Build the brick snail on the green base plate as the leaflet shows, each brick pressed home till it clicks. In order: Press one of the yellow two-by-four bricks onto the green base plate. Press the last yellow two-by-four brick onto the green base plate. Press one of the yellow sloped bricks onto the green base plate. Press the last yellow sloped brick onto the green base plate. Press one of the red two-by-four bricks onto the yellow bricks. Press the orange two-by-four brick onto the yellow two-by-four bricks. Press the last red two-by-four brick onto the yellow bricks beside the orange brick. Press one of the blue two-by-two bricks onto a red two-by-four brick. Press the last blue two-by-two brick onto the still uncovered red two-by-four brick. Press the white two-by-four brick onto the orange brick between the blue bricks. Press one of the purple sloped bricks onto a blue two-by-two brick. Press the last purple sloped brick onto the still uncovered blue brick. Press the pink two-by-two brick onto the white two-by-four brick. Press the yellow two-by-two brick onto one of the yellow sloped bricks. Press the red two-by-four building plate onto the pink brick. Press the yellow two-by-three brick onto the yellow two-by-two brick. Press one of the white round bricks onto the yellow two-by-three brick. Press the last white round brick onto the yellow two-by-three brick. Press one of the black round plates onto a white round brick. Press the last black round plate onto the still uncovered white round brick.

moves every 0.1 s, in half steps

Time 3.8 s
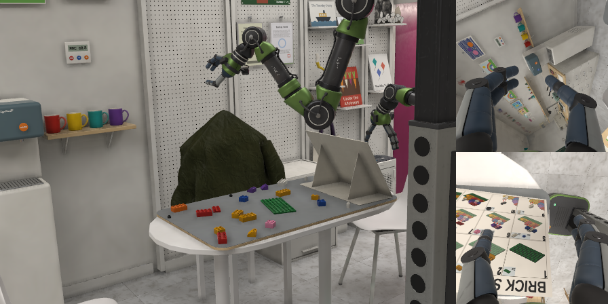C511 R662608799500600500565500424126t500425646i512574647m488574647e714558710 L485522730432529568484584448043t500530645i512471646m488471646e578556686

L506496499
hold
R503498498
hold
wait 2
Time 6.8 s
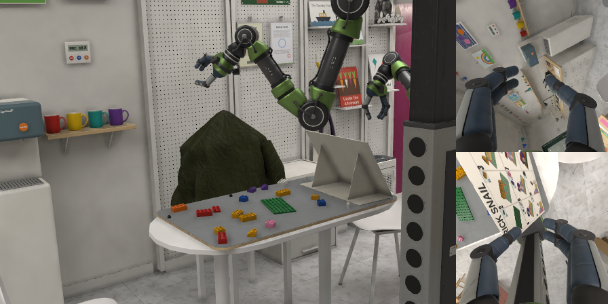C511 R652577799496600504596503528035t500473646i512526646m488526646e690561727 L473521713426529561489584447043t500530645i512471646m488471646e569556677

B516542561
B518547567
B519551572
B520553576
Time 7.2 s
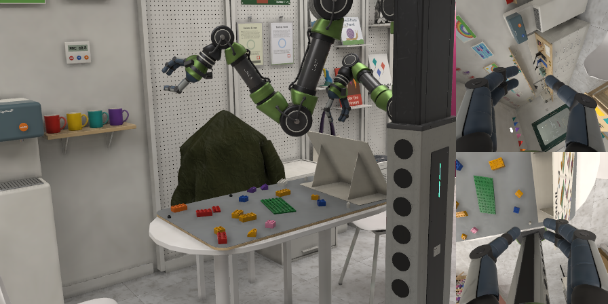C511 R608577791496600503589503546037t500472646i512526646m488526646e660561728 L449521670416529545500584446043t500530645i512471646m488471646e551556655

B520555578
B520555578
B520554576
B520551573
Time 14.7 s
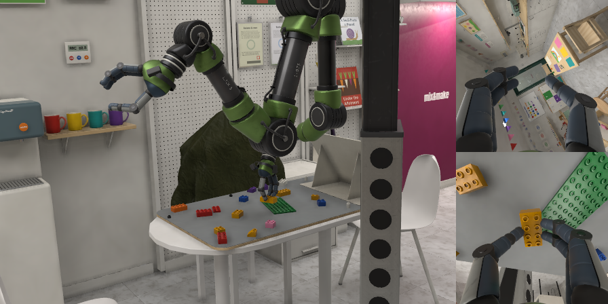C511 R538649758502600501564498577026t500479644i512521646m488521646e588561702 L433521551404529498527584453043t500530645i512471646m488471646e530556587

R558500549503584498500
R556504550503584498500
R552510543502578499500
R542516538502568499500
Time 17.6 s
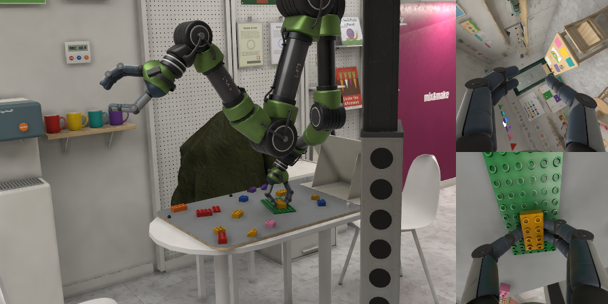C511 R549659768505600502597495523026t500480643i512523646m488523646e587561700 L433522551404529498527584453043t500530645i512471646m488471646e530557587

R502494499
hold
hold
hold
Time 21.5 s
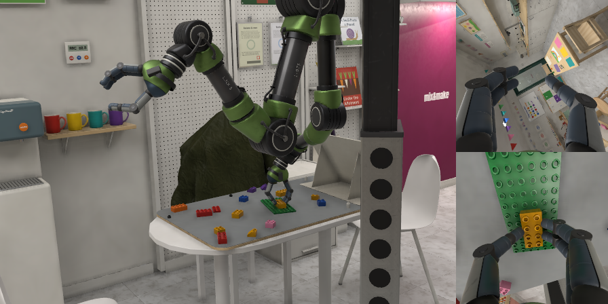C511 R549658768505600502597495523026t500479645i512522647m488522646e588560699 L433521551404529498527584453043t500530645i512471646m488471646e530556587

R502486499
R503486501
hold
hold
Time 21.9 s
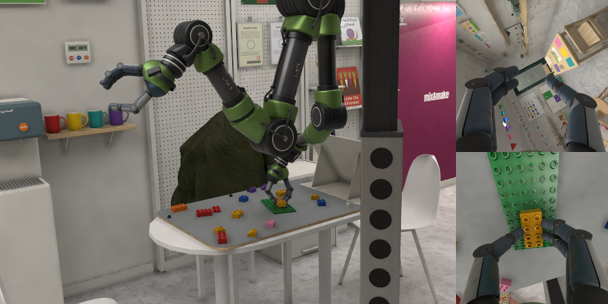C511 R549656768505600502597495523026t500479645i512522647m488522646e588560698 L433521551404529498527584453043t500530645i512471646m488471646e530556587

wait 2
R500504500502500499500
R498508501503500498500
R500512500
R501512502
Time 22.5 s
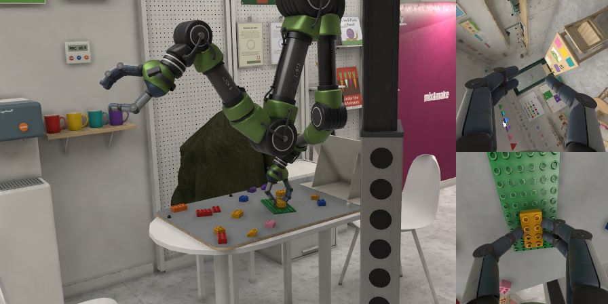C511 R549657768506600503597494523026t500479645i512522647m488522646e588560698 L433521551404529498527584453043t500530645i512471646m488471646e530556587

R503516501
R502518499
R503520498
R503526498
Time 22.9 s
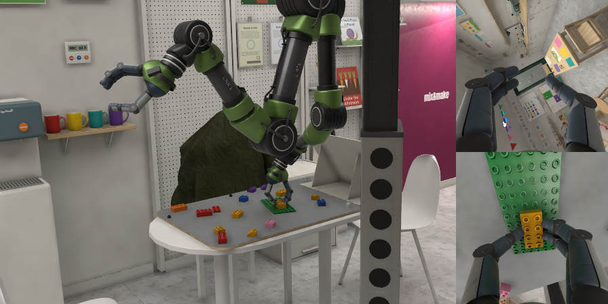C511 R549659768506600504597494523025t500480644i512522646m488522646e588560699 L433521551404529498527584453043t500530645i512471646m488471646e530556588

R503534498
R505536497
R505532497
R505528497
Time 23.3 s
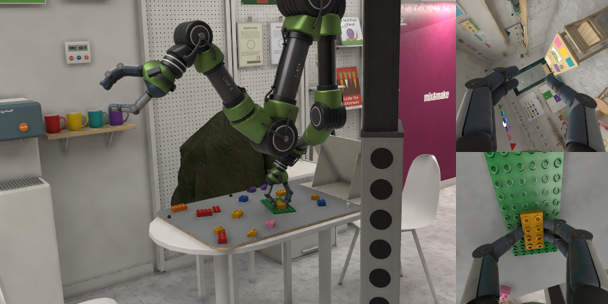C511 R549660768505600504597494523025t500481643i512523646m488523646e587560700 L433522550404529498527584453043t500530645i512471646m488471646e530556588

R503512498
R504496500
R504492500
hold
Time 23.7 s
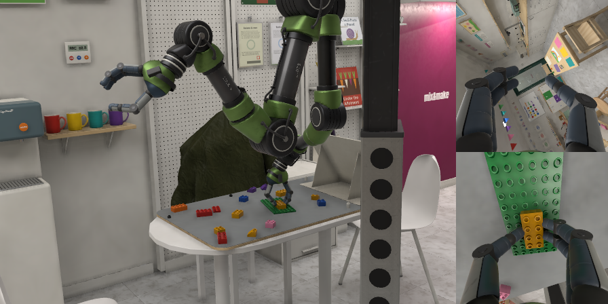C511 R549659769506600504597494523026t500480643i512523647m488523646e588561700 L433522551404529498527584453043t500530645i512471646m488471646e530557588

hold
hold
hold
hold
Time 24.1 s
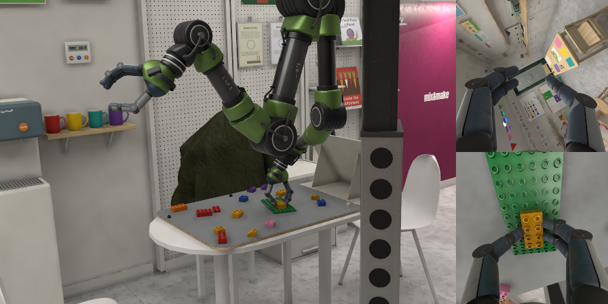C511 R549659768506600504597494523026t500480644i512523647m488523646e588560699 L433521551404529498527584453043t500530645i512471646m488471646e529556587

hold
hold
Rt500509497i500492498m500492498
Rt500499500i500499500m500499500
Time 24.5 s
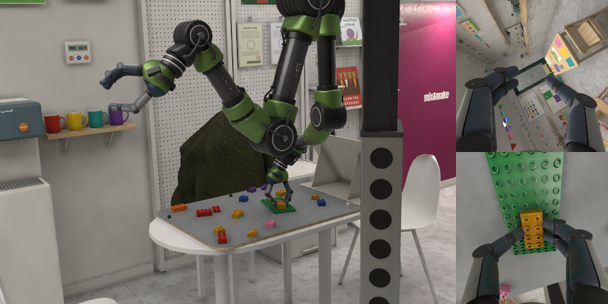C511 R549659768506600503597494523026t500479644i512523647m488523647e588560699 L433521551404529498527584453043t500530645i512471646m488471646e530556587

Rt500498500i500501500m500501500
R501500502t500498500i500503500m500503500
R501500502t500497500i500504500m500504500
Rt500497500i500504500m500504500
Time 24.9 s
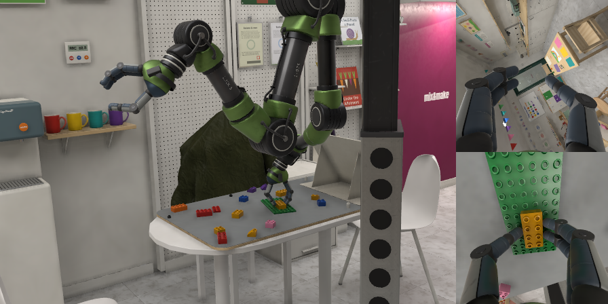C511 R549659769506600504597494523033t500476644i512526647m488526647e588560699 L433521551404529498527584453043t500530645i512471646m488471646e530556587

hold
Rt500497501
Rt500497501
Rt500497501
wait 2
R504478514500504500500t500498500i500501499m500501499
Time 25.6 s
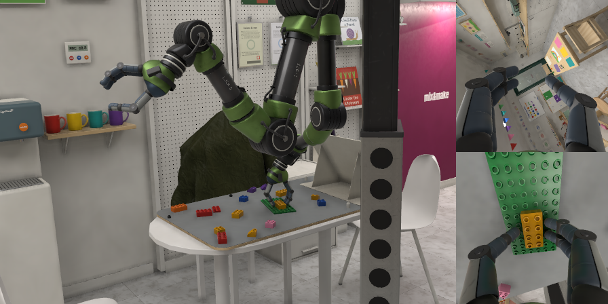C511 R549659769506600503597494523040t500471645i512528647m488528647e588560699 L433521551404529498527584453043t500530645i512471646m488471646e530556587

R508458533500512500500
R513448564498536501500m500501500
R517452590499560503500i500501500
R522464610498578504500
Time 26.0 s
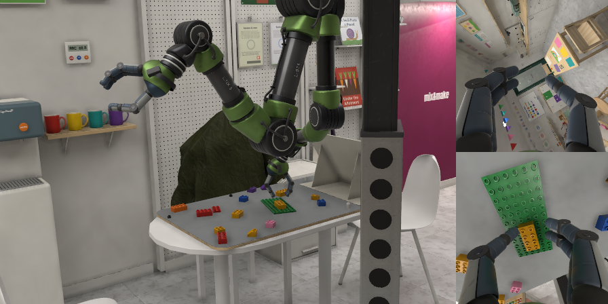C511 R551651779505600502600495501043t500470645i512529646m488529647e587561701 L433521551404529498527584453043t500530645i512471646m488471646e530556587

R524476621499584505500
R526484624500588504500
R524490625500588504500
R524494625502588503500
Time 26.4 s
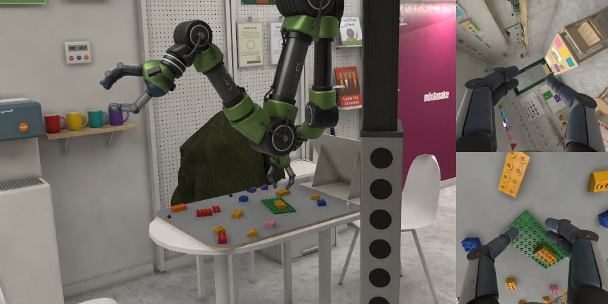C511 R555649799503600498588497453043t500470645i512529646m488529647e584561712 L433521551404529498527584453043t500530645i512471646m488471646e530556587

R524500621503586505500
R519508605505578504500
R516516584504566502500
R510514552503544501500
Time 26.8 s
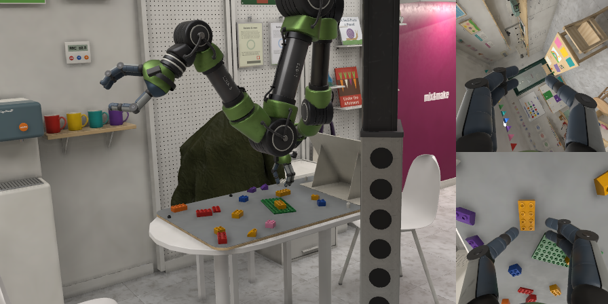C511 R558651816500600498561499421043t500470645i512529646m488529647e582559724 L433521551404529498527584453043t500530645i512471646m488471646e530556587

R507508526
hold
hold
hold
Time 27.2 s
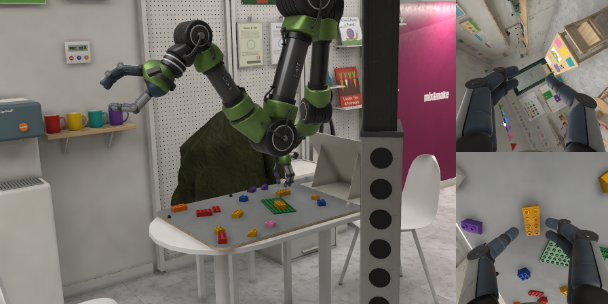C511 R558651818500600499556499417043t500470645i512529646m488529647e582559727 L433521551404529498527584453043t500530645i512471646m488471646e530556587

hold
R500526500
R500550500503500501500
R501556497
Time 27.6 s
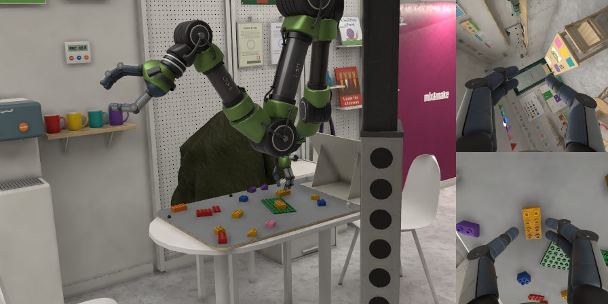C511 R558656818500600500556500417043t500470645i512529646m488529647e581558729 L433521551404529498527584453043t500530645i512471646m488471646e530556587

R501544497
hold
R502510499
hold
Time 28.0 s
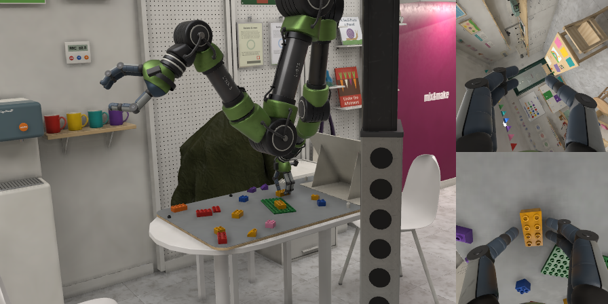C511 R558660818500600500556500417043t500470645i512529646m488529647e581558732 L433521551404529498527584453043t500530645i512471646m488471646e530556587

hold
hold
Rt500503500i500496500m500496500
Rt500511500i500488500m500488500
Rt500511500
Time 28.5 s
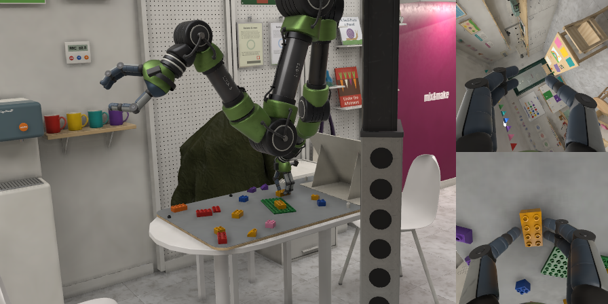C511 R558660818500600500556500417031t500475645i512523647m488523647e581558732 L433521551404529498527584453043t500530645i512471646m488471646e530556587

Rt500504499i500497499m500496499
Rt500510496i500493497m500492497
Rt500518493i500487495m500487495
R501494497t500519493i500486495m500485495
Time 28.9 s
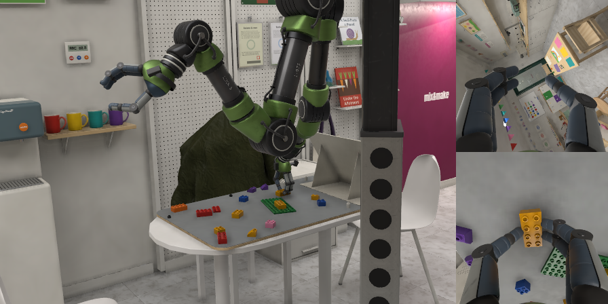C511 R558660818500600500556500417026t500478644i512522646m488522646e581558732 L433521551404529498527584453043t500530645i512471646m488471646e530556587

R499476491500496500500i500485495m500485495
R495454480500488500500m500484495
R487446459499466498500
R481446441497442499500
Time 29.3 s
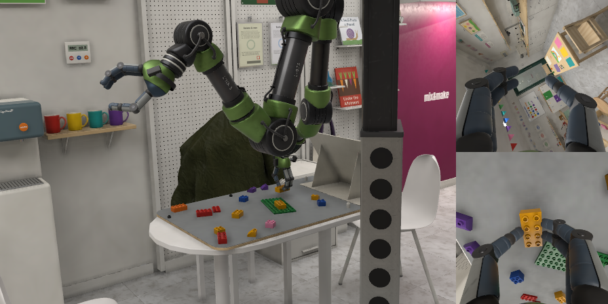C511 R556654814501600500564500423026t500478644i512522646m488521646e582559726 L433521551404529498527584453043t500530645i512471646m488471646e530556587

R474458427496424498500
R471470417497414499500
R468482412499412498500
R468490409499412498500
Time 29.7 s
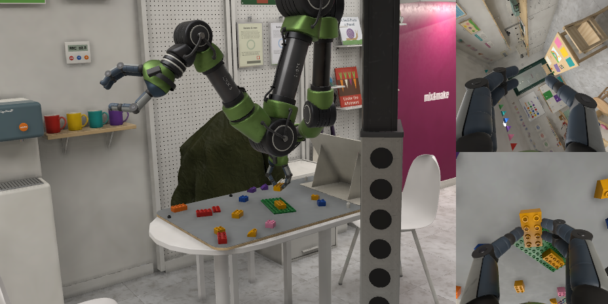C511 R552649801502600500592498461026t500478644i512522646m488521646e583560717 L433521551404529498527584453043t500530645i512471646m488471646e530556587

R469496411499412498500
R471500413496412498500
R475510424496420498500
R479516442497434499500
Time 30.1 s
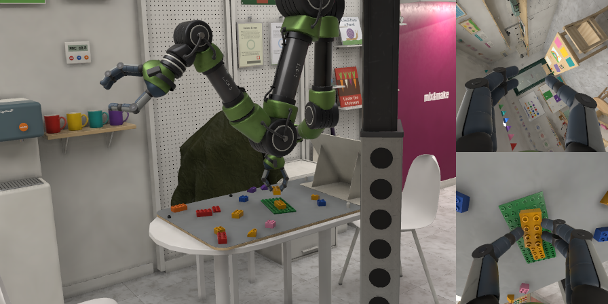C511 R547649787504600501600496508026t500478644i512522646m488521646e584561711 L433521551404529498527584453043t500530645i512471646m488471646e530556587

R488516465498456501500
R494510483
hold
hold
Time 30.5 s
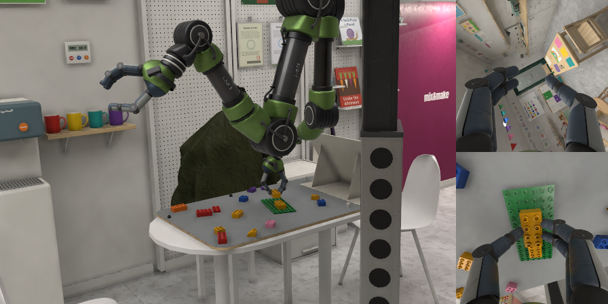C511 R545651784504600501598496522026t500478644i512522646m488521646e584561711 L433521551404529498527584453043t500530645i512471646m488471646e530556587

hold
R503506501498500501500
R504514502497498502500
R504524502
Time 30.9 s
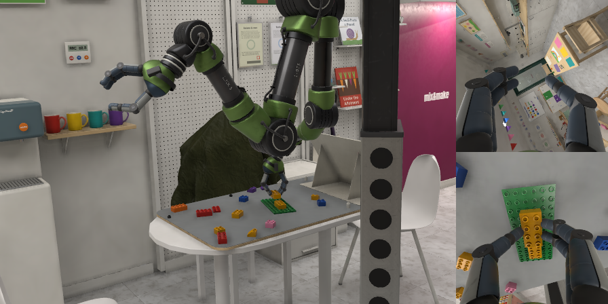C511 R546653784503600500597497522026t500478644i512522646m488521646e584561712 L433521551404529498527584453043t500530645i512471646m488471646e530556587

R504528502
R503526501
R503522498
R502516496
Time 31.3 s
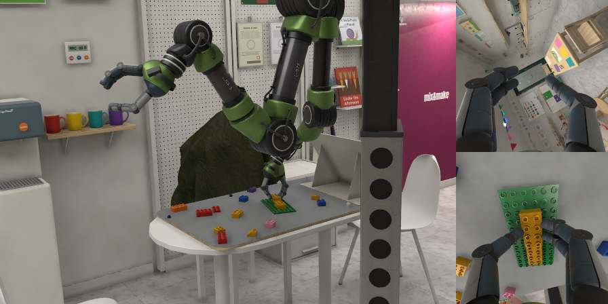C511 R546657784503600499597497523026t500478644i512522646m488521646e583561715 L433521551404529498527584453043t500530645i512471646m488471646e530556587

R503512498
R502514499
R502518499
R502522499
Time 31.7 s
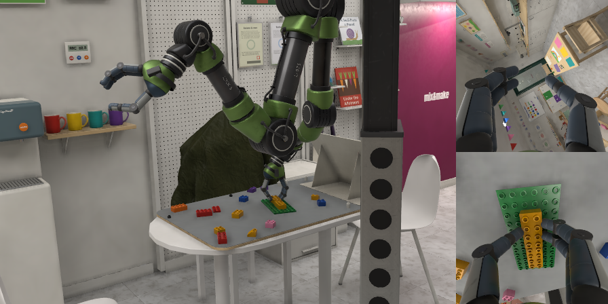C511 R546659784503600500597497523026t500479644i512522646m488521646e583560716 L433521551404529498527584453043t500530645i512471646m488471646e530556587

R503528498
R503534498
R502536496
hold
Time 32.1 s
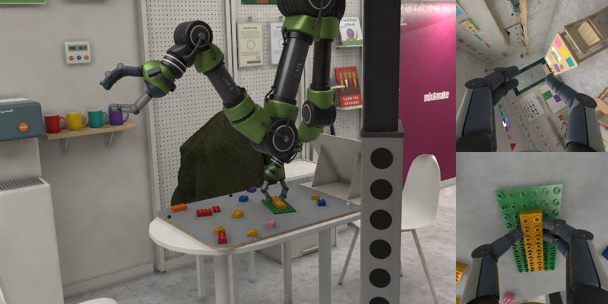C511 R546660784502600500597498523025t500479643i512522645m488522646e582560717 L433522550404529498527584453043t500530645i512471646m488471646e530556588

R503528498
R503512498
R502496499
R502494499
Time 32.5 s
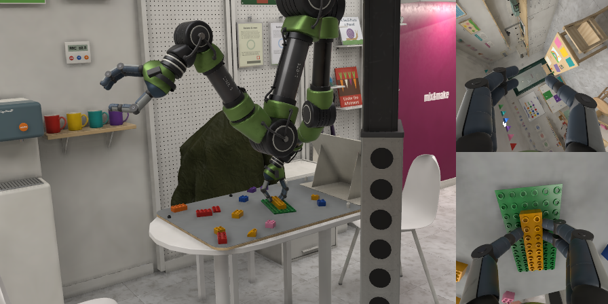C511 R546660784503600500597497523026t500479643i512522645m488522646e582560717 L433522551404529498527584453043t500530645i512471646m488471646e530557588

hold
R502496499
hold
hold
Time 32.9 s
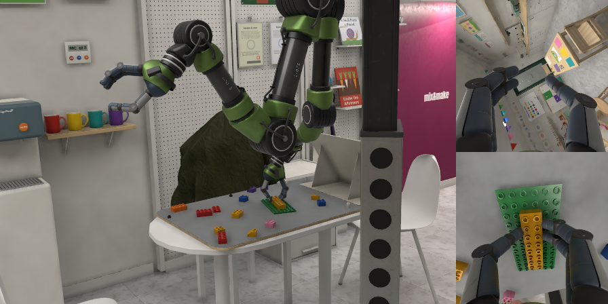C511 R546659784503600499597497523026t500479644i512522646m488521646e582561716 L433521551404529498527584453043t500530645i512471646m488471646e529556587

hold
hold
Rt500514495i500489497m500489496
Rt500505499i500496499m500496499
Rt500499500i500501500m500501500
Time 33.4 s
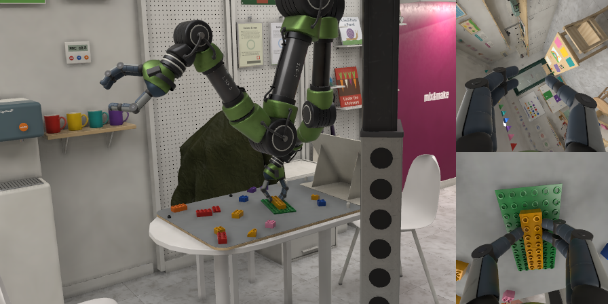C511 R546659784503600499597497523027t500478644i512522646m488522646e583560716 L433521551404529498527584453043t500530645i512471646m488471646e530556587

R502498499t500498500i500502500m500502500
Rt500497500i500503500m500503500
Rt500497500i500503500m500503500
hold
Rt500498500i500502500m500503500
Rt500497501i500502500
Rm500502500
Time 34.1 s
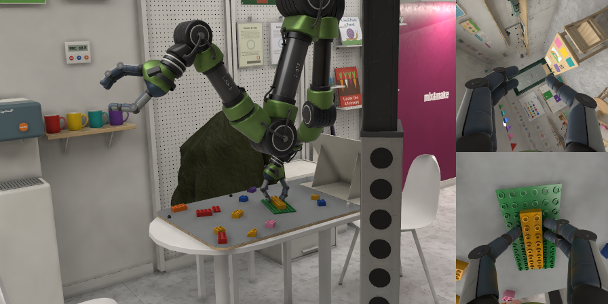C511 R546659784503600499597497523038t500472645i512527646m488528647e583560716 L433521551404529498527584453043t500530645i512471646m488471646e530556587

hold
Rt500498501
hold
Ri500501500
hold
R508486502t500499500i500502500m500501500
R518464503501502502500
R540448508501512502500
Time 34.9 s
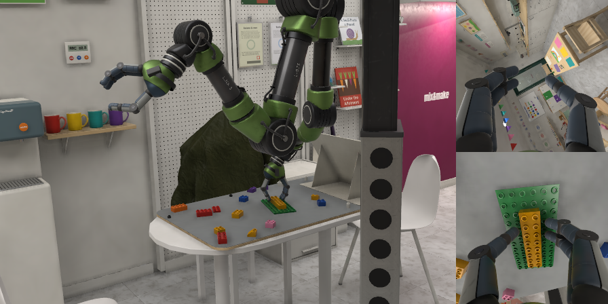C511 R547657784503600500597498523042t500470646i512529646m488529647e583561715 L433521551404529498527584453043t500530645i512471646m488471646e530556587

R569444517501526502500m500501500
R593454523498536501500
R608468528498542501500
R614484529500546500500
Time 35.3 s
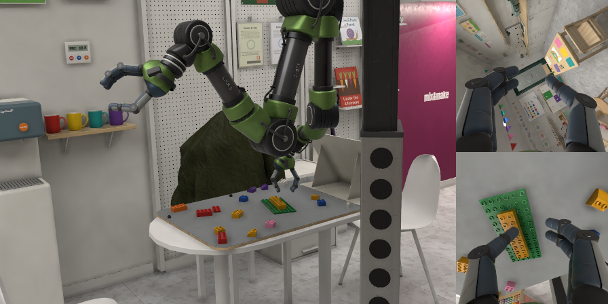C511 R559649787501600499600499506043t500469646i512530646m488529647e585561710 L433521551404529498527584453043t500530645i512471646m488471646e530556587

R618494529501546502500
R619500531503546501500
R619504531502546499500
R611512529502544499500
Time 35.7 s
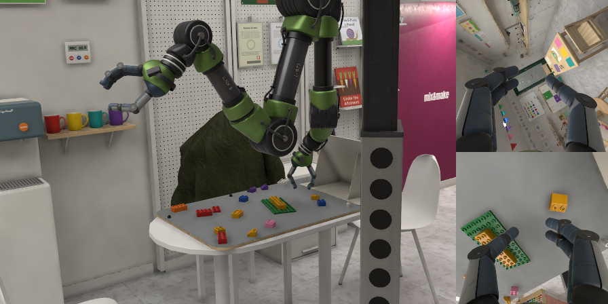C511 R578649792500600500598500480043t500469646i512530646m488529647e585561710 L433521551404529498527584453043t500530645i512471646m488471646e530556587

R593520523500540500500
R566522516500530500500
R538516509
hold
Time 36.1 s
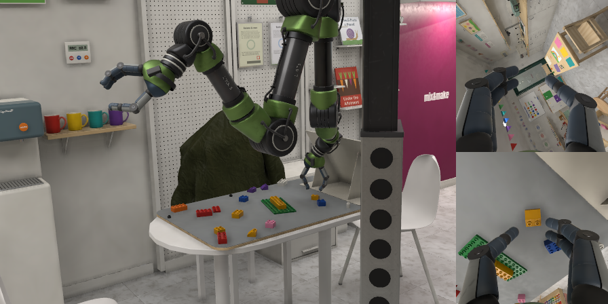C511 R591652796499600500592501462043t500469646i512530646m488529647e586561713 L433521551404529498527584453043t500530645i512471646m488471646e530556587

hold
hold
hold
R499526498
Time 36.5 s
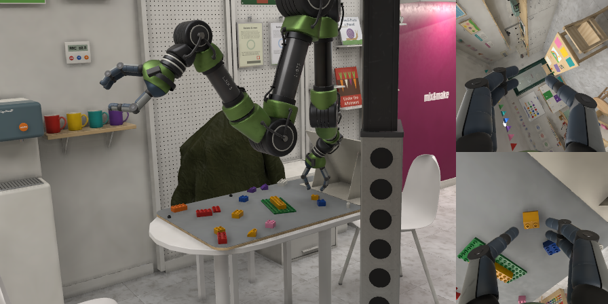C511 R591652796500600500592500461043t500469646i512530646m488529647e587561714 L433521551404529498527584453043t500530645i512471646m488471646e530556587

R497550499502498499500
R497556499
R500544500
hold
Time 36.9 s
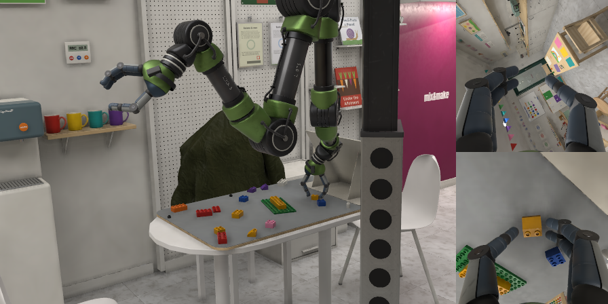C511 R591660796500600500592500462043t500469646i512530646m488529647e587560717 L433521551404529498527584453043t500530645i512471646m488471646e530556587

hold
R502502499
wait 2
Rt500505500i500496500m500496500
Rt500512500i500489500m500488500
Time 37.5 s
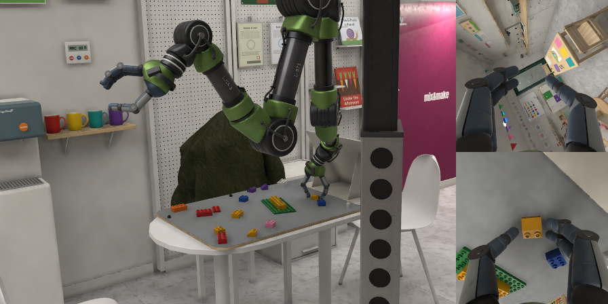C511 R591661796500600501592500462042t500470646i512529646m488529647e588560718 L433521551404529498527584453043t500530645i512471646m488471646e530556587

Ri500489500
Rt500503499i500498500m500498499
Rt500508497i500495499m500494498
Rt500514494i500491497m500490496
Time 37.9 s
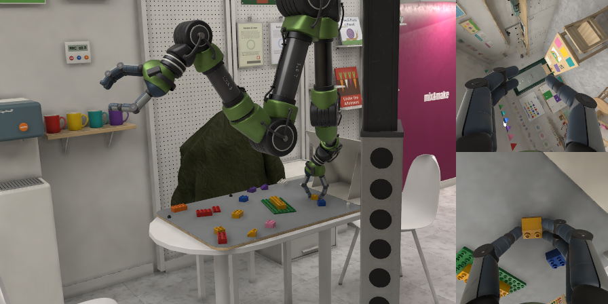C511 R591661796500600501592500462029t500477645i512523647m488523647e588560718 L433521551404529498527584453043t500530645i512471646m488471646e530556587

R500496500t500517493i500487496m500486496
R490478499500498500500t500515494
R476456498499494498500t500515495i500486496m500485496
R448444499499482498500m500485495
